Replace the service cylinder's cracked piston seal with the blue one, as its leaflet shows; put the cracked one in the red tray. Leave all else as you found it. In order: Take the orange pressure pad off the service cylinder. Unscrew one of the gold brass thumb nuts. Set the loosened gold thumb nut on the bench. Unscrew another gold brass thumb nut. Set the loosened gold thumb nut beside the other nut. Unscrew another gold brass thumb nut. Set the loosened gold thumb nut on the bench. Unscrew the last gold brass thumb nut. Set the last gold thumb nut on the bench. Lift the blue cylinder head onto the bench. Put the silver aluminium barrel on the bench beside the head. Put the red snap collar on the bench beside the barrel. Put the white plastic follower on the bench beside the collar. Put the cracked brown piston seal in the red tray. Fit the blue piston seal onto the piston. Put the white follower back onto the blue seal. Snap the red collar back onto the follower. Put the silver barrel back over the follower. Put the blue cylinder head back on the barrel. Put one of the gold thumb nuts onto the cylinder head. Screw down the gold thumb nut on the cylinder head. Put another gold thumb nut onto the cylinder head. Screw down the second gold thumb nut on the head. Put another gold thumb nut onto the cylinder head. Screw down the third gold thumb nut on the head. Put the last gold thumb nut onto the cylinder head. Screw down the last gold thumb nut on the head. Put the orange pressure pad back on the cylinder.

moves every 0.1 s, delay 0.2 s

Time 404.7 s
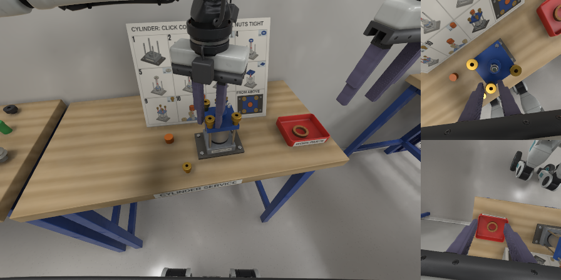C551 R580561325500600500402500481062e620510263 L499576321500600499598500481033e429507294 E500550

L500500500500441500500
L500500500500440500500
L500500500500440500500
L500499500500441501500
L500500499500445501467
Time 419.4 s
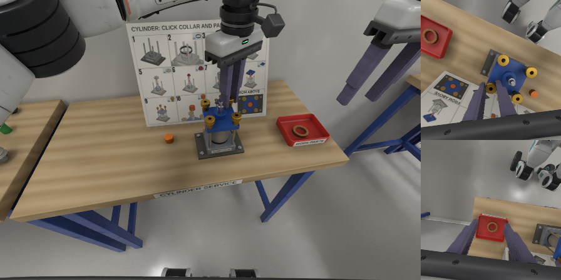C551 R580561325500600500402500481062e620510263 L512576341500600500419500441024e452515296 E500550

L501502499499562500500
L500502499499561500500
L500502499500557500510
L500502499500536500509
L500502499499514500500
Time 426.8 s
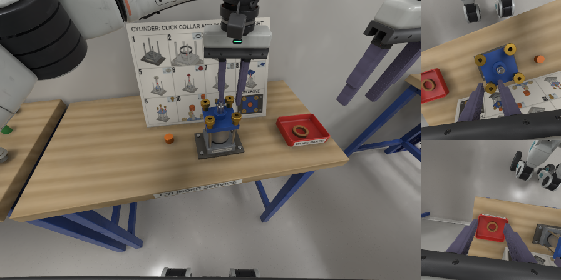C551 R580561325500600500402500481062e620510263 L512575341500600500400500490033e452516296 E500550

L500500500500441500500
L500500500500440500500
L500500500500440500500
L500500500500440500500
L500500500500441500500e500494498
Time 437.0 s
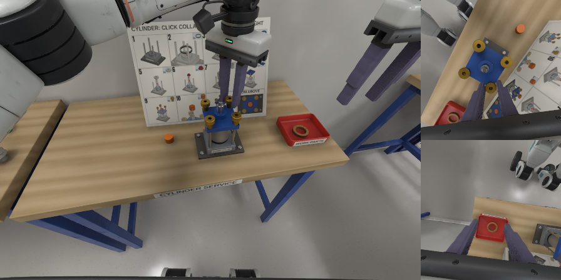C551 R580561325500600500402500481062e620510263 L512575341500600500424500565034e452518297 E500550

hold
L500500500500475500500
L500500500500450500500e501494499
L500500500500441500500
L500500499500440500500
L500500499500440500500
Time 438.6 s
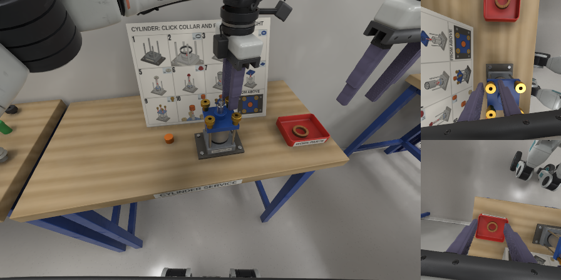C551 R580561325500600500402500481062e620510263 L512575341499600500542500409034e452513295 E500550

L500499500500441500500
L500500500500441500500
L500500500500440500500
L500500500500440501500
L500500500500441501500
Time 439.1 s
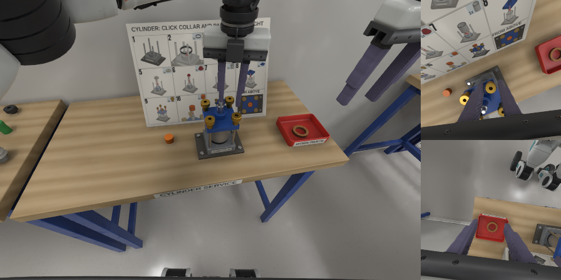C551 R580561325500600500402500481062e620510263 L512576341500600499600500499034e453511295 E500550

L500500500501441500500e502490496
L500500500501441500500
L500500500500440500500
L500500500500440500500
L500500500500441500500
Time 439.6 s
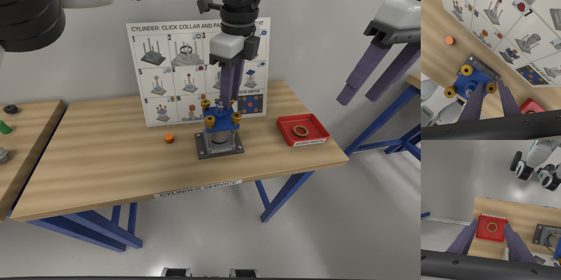C551 R580561325500600500402500481062e620510263 L512575341500600500554500584034e454507293 E500550

L500500499500445500466
L500500500500465500500
hold
L500500500499498500500
hold
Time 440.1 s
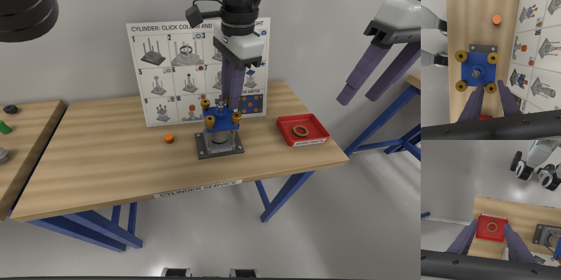C551 R580561325500600500402500481062e620510263 L512575341500600500460500592030e455504291 E500550

hold
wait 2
L500500500500525500500
L500500500500550500500
L500500500500559500500
L500500500500559500500
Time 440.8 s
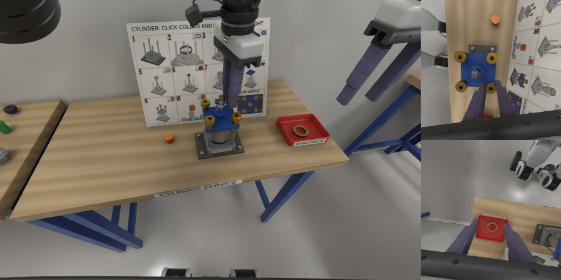C551 R580561325500600500402500481062e620510263 L512575341500600500464500593023e455505292 E500550

L500500500500560500500
L500500500499560500500
L500500500499559500500
L500500500499559500500
L500500500500560500500
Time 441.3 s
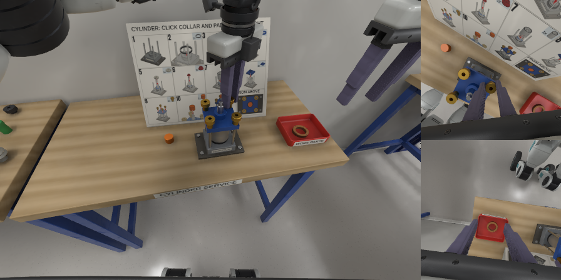C551 R580561325500600500402500481062e620510263 L512575341500600500575500566023e454508294 E500550

L500500500500560500500
L500500500499560500500e499503500
L500500500499559500500
L500500500500559500500
L500500500500560499500
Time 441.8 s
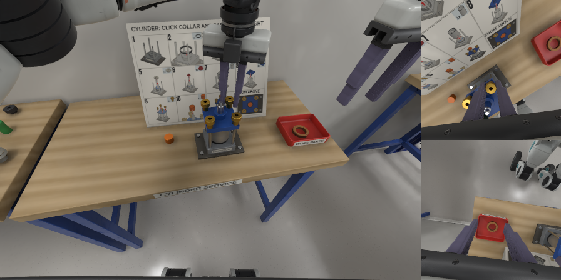C551 R580561325500600500402500481062e620510263 L512576341500600500592500461023e453511295 E500550

L500500500499560500500
L500500500499560500500
L500500500499559499500
L500500500499559499500
L500500500499560500500
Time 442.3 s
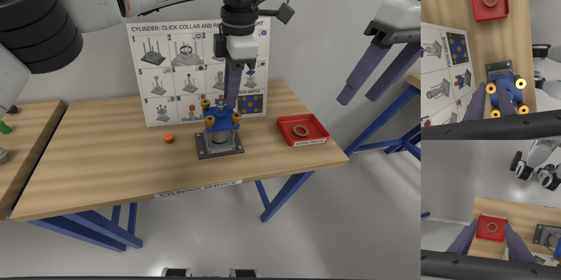C551 R580561325500600500402500481062e620510263 L512576341499600500505500400023e452514296 E500550

L500500500500560500500
L500500500499560500500
L500500500499559500500
L500500500500559500500
L500500500500560500500
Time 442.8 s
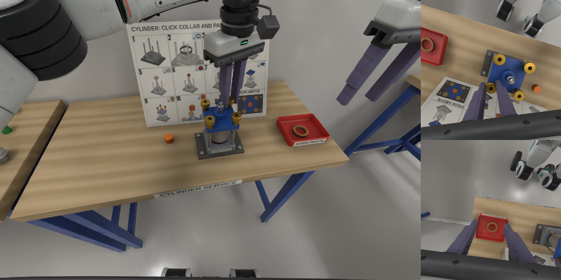C551 R580561325500600500402500481062e620510263 L512576341500600500418500442023e452517297 E500550

L500500500500562500500
L500500499500558500500
L500500499500536500500
hold
L500500500500503500500
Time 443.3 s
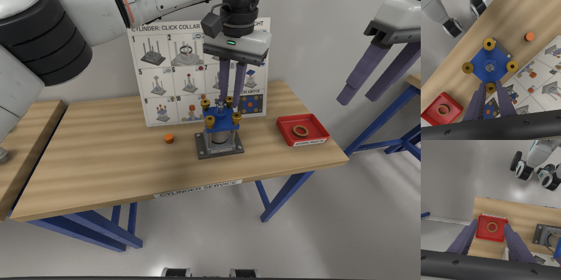C551 R580561325500600500402500481062e620510263 L512576341500600500417500555024e451519297 E500550

hold
hold
L500500500500501500510
L500500500500501500509
hold
hold
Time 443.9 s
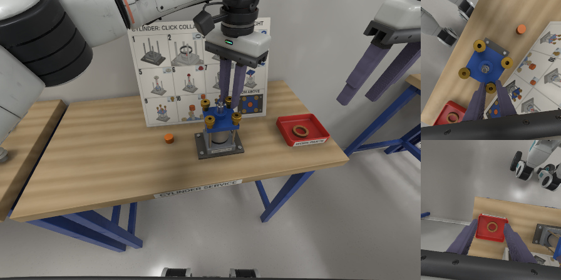C551 R580561325500600500402500481062e620510263 L512576341500600500423500564024e451519297 E500550

hold
L500497500
L500492500
L500485500
L499478500500499500509
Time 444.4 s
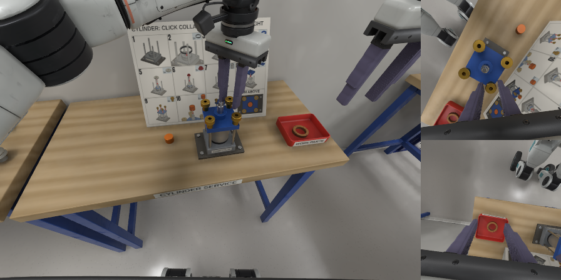C551 R580561325500600500402500481062e620510263 L512575341500600500424500565033e452519297 E500550

L493474499500496500500
L485474498500493500500
L470482496500489500500e470486500
L459492494500487500500
L451505493500485500500
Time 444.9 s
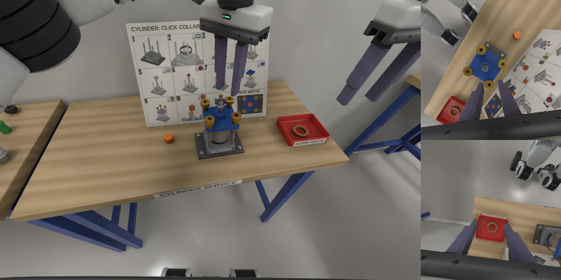C551 R580561325500600500402500481062e620510263 L510565340500600500421500562033e450513296 E500550

L450515492499483500500
L451525492499482500500
L455532493499481501500
L461538494499481501500
L467542495499481500500
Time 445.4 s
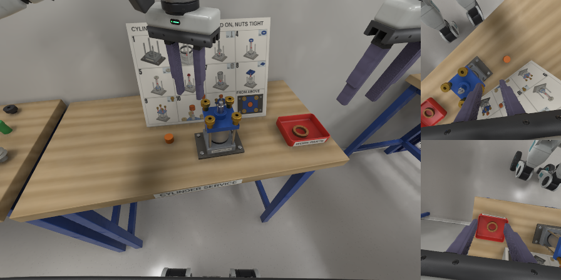C551 R580561325500600500402500481062e620510263 L484567336501600501406500535042e422513295 E500550

L474543496499482500500e475516494
L482542497500483500500
L490535498500485500500
L495528499500486500500
L498519500500488500500
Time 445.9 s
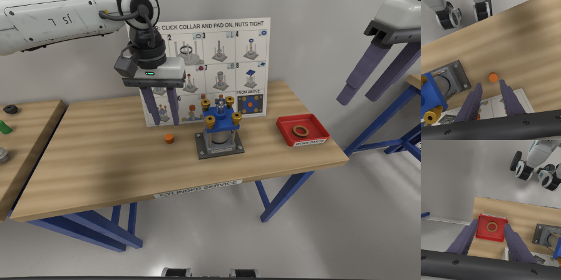C551 R580561325500600500402500481062e620510263 L467590334500600500400500501042e406523291 E500550

L499512500500491500500
L500505500500495500500
hold
hold
hold
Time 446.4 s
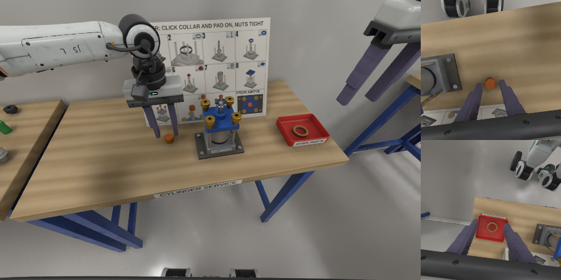C551 R580561325500600500402500481062e620510263 L466599334500600500402500481042e404527291 E500550

L500504500
L501509500
L500514500
L500516501
L499513500
L500508500
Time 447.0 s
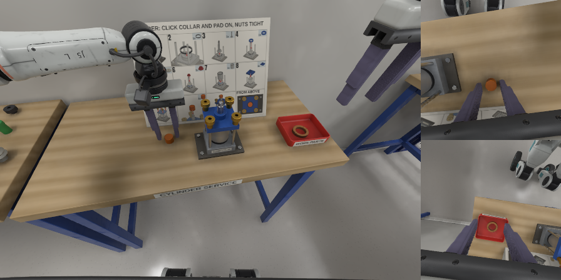C551 R580561325500600500402500481062e620510263 L466602334500600500402500481042e404529292 E500550

L500504500
hold
hold
L500500500500500500460
L500500500500500500460
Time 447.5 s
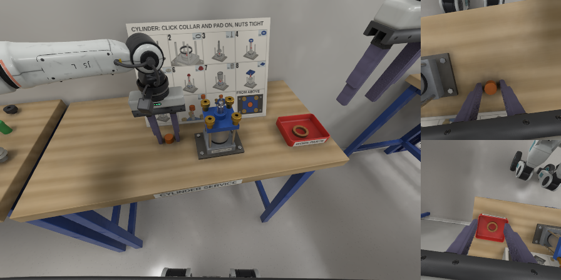C551 R580561325500600500402500481062e620510263 L466607334500600500402500481042e404531292 E500550

L500500500500500500460
L500500500500500500464
hold
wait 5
L500494500
L500488500
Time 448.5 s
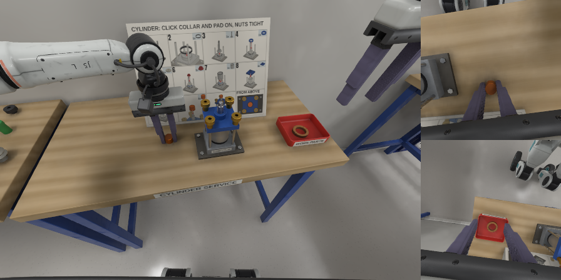C551 R580561325500600500402500481062e620510263 L466607334500600500402500481024e404531292 E500550

L502476500
L504466500
L509457499
L515454498
L522455498e521475504
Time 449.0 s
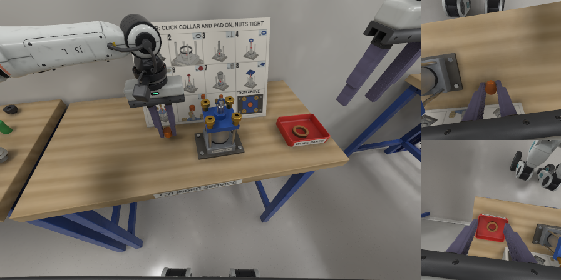C551 R580561325500600500402500481062e620510263 L467597334500600500402500481024e405526292 E500550

L528458498
L534461498
L538466497
L540472497
L541477497500500500500
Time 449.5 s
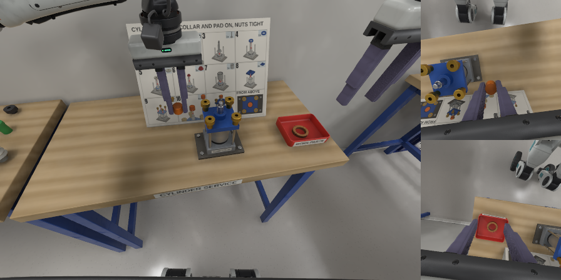C551 R580561325500600500402500481062e620510263 L480574333500600500402500481024e416515294 E500550

L538485497
L533492497
L525499499
L517505499
L508511500
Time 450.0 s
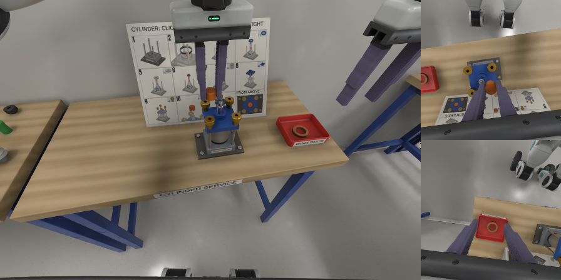C551 R580561325500600500402500481062e620510263 L500563331499600499402499481024e436509295 E500550

L502513500
L500508500
hold
L500500500
hold
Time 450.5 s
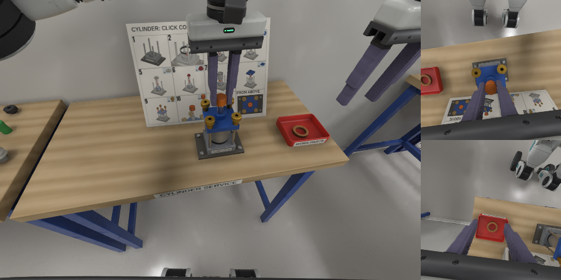C551 R580561325500600500402500481062e620510263 L505567331500600500402500481026e440511296 E500550

L499501500
L499504500
L500507501
L500509501
L500510500
L500513500
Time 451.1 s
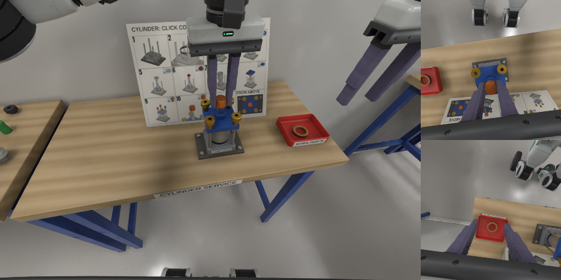C551 R580561325500600500402500481062e620510263 L505568331500600500402500481027e439512296 E500550

L500515500
hold
hold
L499509500
L499504500
L500496500
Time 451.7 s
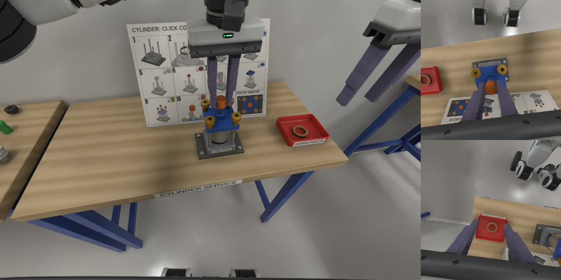C550 R580561325500600500402500481062e620511264 L505569331500600500402500481027e439512297 E500550

L500489500
L500485500
L500488500
hold
L500495500
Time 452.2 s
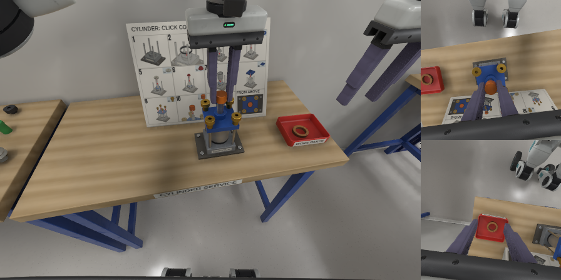C551 R580561325500600500402500481062e620510263 L505565331500600500402500481027e440511296 E500550

hold
hold
L500501500
L500506500
L499511499
L499512500500500500515
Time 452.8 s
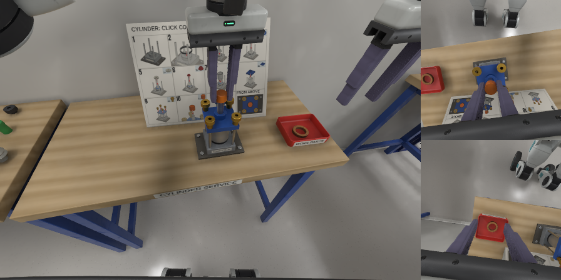C551 R580561325500600500402500481062e620510263 L505565331500600500402500481027e440510296 E500550

Le500499500
hold
hold
L500499499
L500489500
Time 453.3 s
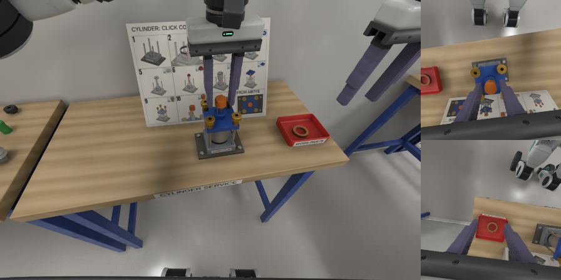C551 R580561325500600500402500481062e620510263 L505568331500600500402500481042e439511296 E500550

L500477499
L497471494
L492470489
L485471480
L481475472
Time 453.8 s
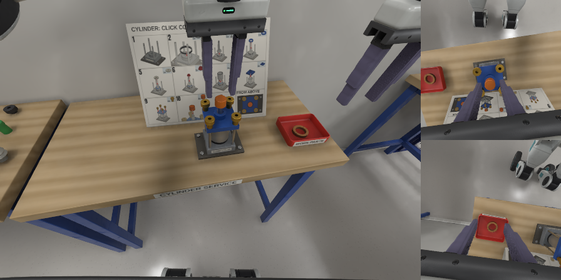C551 R580561325500600500402500481062e620510263 L504559329500600500402500481042e440507295 E500550

L480481470
L481486473e476485489
L484491478e480483487
L488494482
L492496487
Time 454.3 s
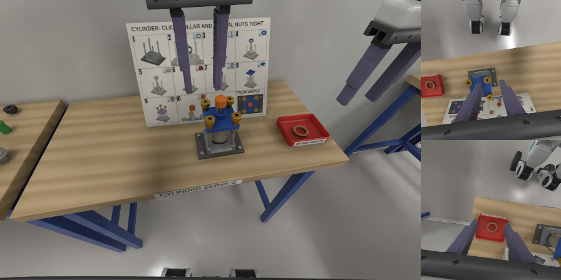C551 R580561325500600500402500481062e620510263 L494547316500600501402500481042e427499290 E500550

L495498492
hold
hold
L500500500
hold
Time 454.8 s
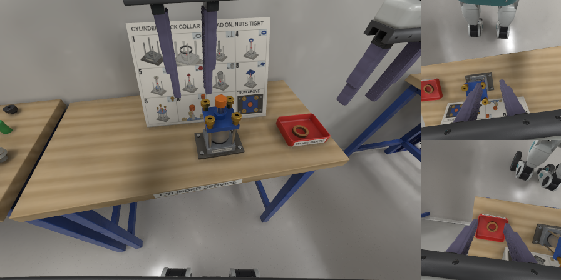C551 R580561325500600500402500481062e620510263 L491546311500600500402500481042e422496287 E500550

hold
hold
hold
hold
hold
